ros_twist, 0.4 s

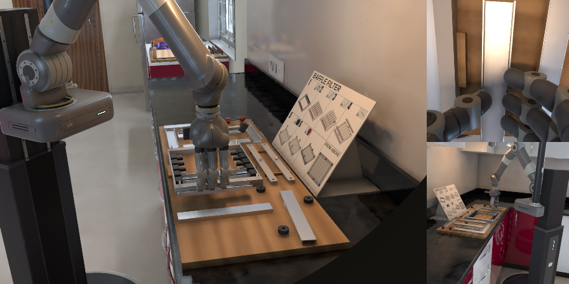R 569 56 84, 1 0 -100, 65 -76 0, 11, tips 0 -19 176, 30 15 178, 0 15 178, -30 15 178. Base. Camera 1110 -828 586, -48 80 -36, 86 50 -3

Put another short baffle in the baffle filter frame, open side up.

twist: {linear: {x: -0.093, y: 0.170, z: 0.069}, angular: {x: 0.02, y: -0.04, z: 0.00}}
gripper: {position: 0.000}
thumb: {thumb_x: 0.000, thumb_y: 0.000, thumb_z: 0.000}
index: {index_x: 0.000, index_y: 0.000, index_z: 0.000}
middle: {middle_x: 0.000, middle_y: 0.000, middle_z: 0.000}
ring: {ring_x: 0.000, ring_y: 0.000, ring_z: 0.000}
cmd_vel: {linear: {x: 0.000, y: 0.000}, angular: {z: 0.000}}
